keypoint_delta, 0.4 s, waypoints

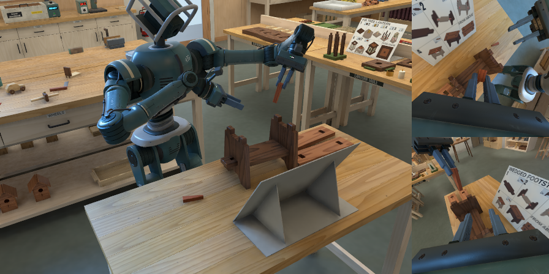R 97 520 1219, 85 50 13, 15 0 -99, 38. L 270 489 1320, -43 83 -35, -85 -24 47, 15. Base. Camera 1726, -2 47 88, 100 4 0

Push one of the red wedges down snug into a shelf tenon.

R500500500500500500500500501 L570565543516515529478500528 B500500500
